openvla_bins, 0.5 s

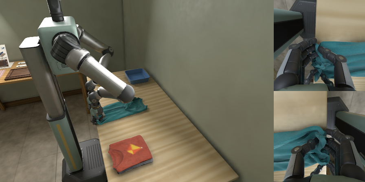R -295 228 1213, -3 79 62, -94 19 -28, 4, tips 0 -8 141, 23 24 147, 0 14 146, -23 11 145. L -348 160 1312, 2 85 52, 94 -20 29, 6, tips 0 5 141, 23 -16 147, 0 -18 147, -23 -9 145. Base. Camera 897, 0 -82 -57

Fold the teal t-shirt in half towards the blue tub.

128 128 128 128 128 128 0 128 130 127 128 127 128 128 127 128 128 127 127 128 127 128 128 128 128 0 128 125 128 128 129 128 128 129 127 128 130 128 128 128 128
